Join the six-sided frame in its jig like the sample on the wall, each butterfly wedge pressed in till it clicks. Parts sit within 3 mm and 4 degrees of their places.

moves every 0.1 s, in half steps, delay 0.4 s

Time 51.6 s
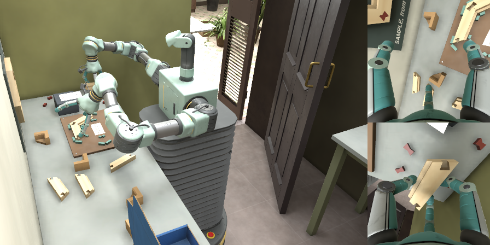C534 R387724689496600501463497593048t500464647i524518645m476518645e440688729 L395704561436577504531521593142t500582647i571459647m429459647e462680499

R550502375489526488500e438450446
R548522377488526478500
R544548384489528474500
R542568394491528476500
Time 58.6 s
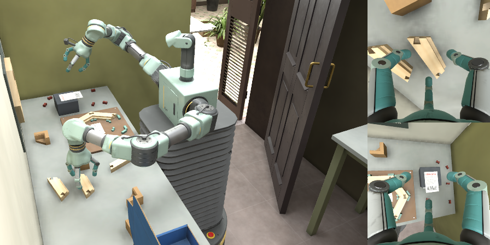C534 R371681648441581498505506600083t500451647i543525646m457524646e423662710 L411739508500600500584500554081t500549647i542476647m458476647e478681483

L504496499
hold
hold
L504496499
hold
hold
L503498500
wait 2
L503510494t500495500i496502500m504502500
L502524490
L500536489t500495500i496502500m504502500
R503496497 L502540493t500495500i496502500m504502500
L503536497t500495500i496502500m504503500
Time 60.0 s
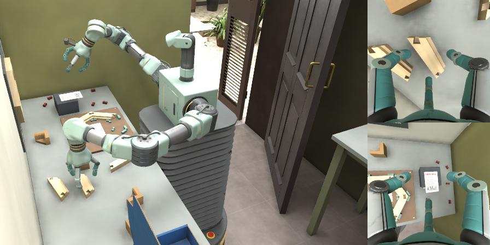C534 R371681648441581498505506600083t500451647i543525646m457524646e423663710 L411738508500600500584500554081t500549647i542476647m458476647e478681483

L503526500t500495500i496503500m504503500
L503512500t500495500i496503500m504503500
Lt500495500i496503500m504502500
Lt500495500i496502500m505502500
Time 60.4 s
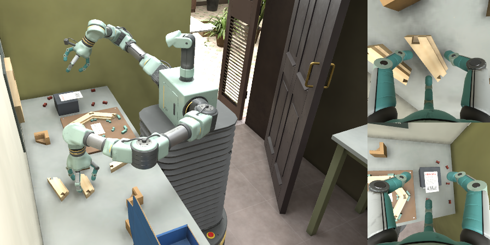C534 R371681647441581498505506600083t500451647i543525646m457524646e423662710 L411745507500600500584500554070t500543647i538478647m462478647e478685482

Lt500499500i495502500
Lt500501500i500499500m504502500
Li501500500m504503500
Lm504503500
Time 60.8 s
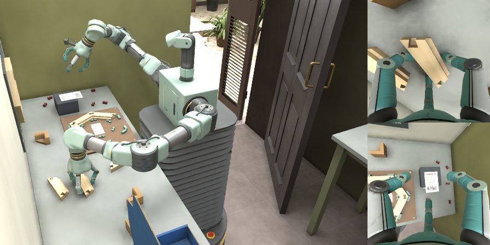C534 R371681647441581498505506600083t500451647i543525646m457524646e423662710 L411747507500600500584500554061t500538647i534481647m466481647e478686482

L503496500t500497499i497502499m502501499
L503490500t500493498i493505498m505503498
L503480500t500490498i488507497m509506497
L503466500t500490497m509507497
L503458500t500489498i493506498m508508498e494482506
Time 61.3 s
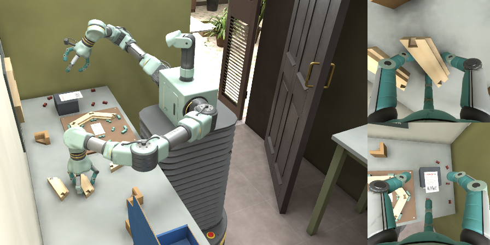C534 R371681647441581498505506600083t500451647i543525646m457524646e423662710 L411747507500600500584500554058t500538647i533481647m470482647e478686482

L504460499t500489497m505507498e496486504
L501468499t500490498i497507499
L503480500m504508498
hold
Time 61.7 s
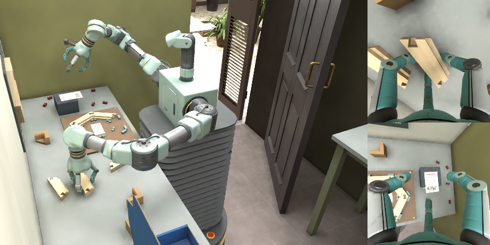C534 R371681647441581498505506600083t500451647i543525646m457524646e423662710 L411744507500600500584500554049t500536646i525483645m475483645e478683482

Li498508498m503509498
hold
hold
L503486503
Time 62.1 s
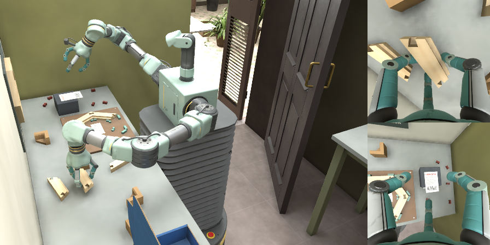C534 R371681647441581498505506600083t500451647i543525646m457524646e423662710 L411739507500600500584500554049t500537647i525483646m475483645e478682482

L503474511499498501500i499507499m502508498
L501458530497492506500
L500450547497484514500
L500448558497478523500
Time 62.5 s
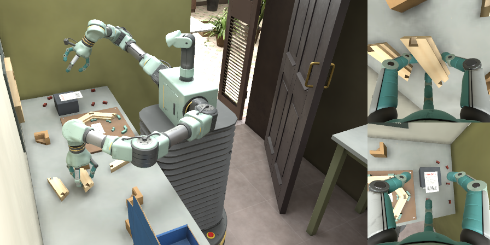C534 R371681647441581498505506600083t500451647i543525646m457524646e423662710 L411739507500600500584500554049t500537647i526484645m475484645e478682482

L500452561496474531500i493505498m507505498
L500458564498474535500
L500466564499474537500
L500472566503474538500
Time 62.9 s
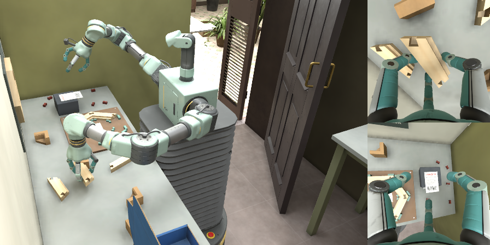C534 R371681647441581498505506600083t500451647i543525646m457524646e423662710 L411733511497600499582503557049t500537647i526484646m475484645e477679483

L500478569506476538500
L500482572510476537500e484528510
L498486576513476534500e477536514
L496490586519472523500
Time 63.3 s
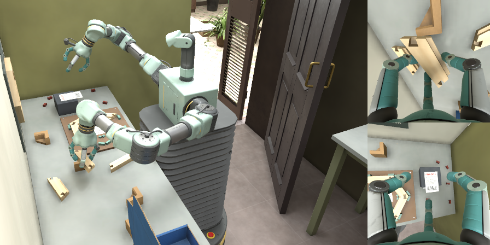C534 R371681647441581498505506600083t500451647i543525646m457524646e423662710 L410726522478597495570520569047t500537647i524484645m477484645e478678483

L495494593525470512500
L492498593527470494500
L492500585523474481500
L491502578519476471500
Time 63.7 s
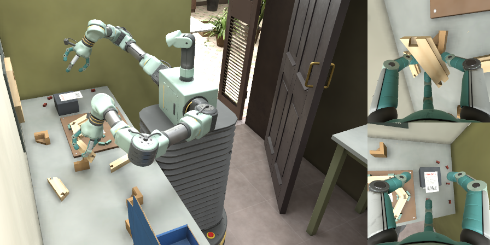C534 R371681647441581498505506600083t500451647i543525646m457524646e423662710 L408722536455589494551531581046t500537647i523484645m477484645e475683485

L492504573515476466500
L493508571514474465500
L493512571509474463500
L494518569507474463500e448504591
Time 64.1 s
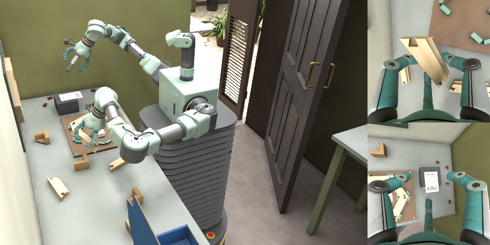C534 R371681647441581498505506600083t500451647i543525646m457524646e423662710 L407722551457590499537518591046t500537647i523484645m477484645e467684493

L494524569504474466500
L494534566502476470500
L494540564499478479500
L497540547499484487500
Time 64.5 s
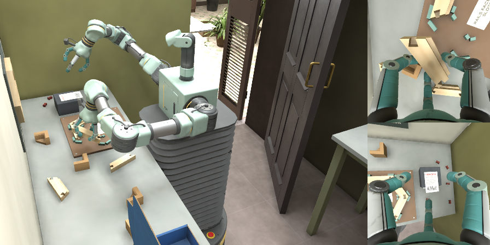C534 R371681647441581498505506600083t500451647i543525646m457524646e423662710 L405724564477597502525504597046t500537647i523483645m477484645e457683506

L499534528
L501520510
R504496499501500501500
hold
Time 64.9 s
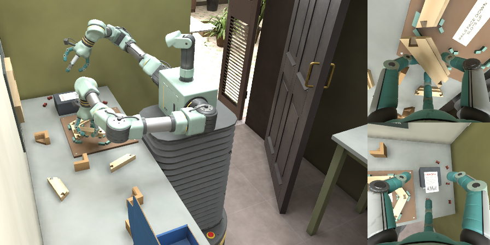C534 R371681647441581498505506600083t500451647i543525646m457524646e423662710 L404730576496600502510499599046t500537647i523483645m477484645e450685521

hold
R503498500
hold
hold
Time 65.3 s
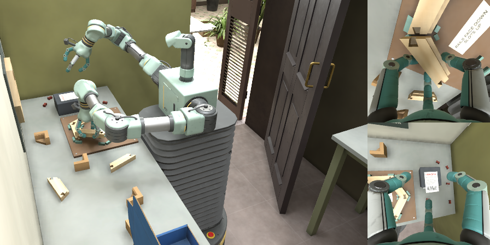C534 R371681647441581498505506600083t500451647i543525646m457524646e423662710 L404735580499600501506499600046t500537647i523484645m477484645e448688525

hold
hold
L504498499
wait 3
L504508499503500500500
L506518497
L506524497
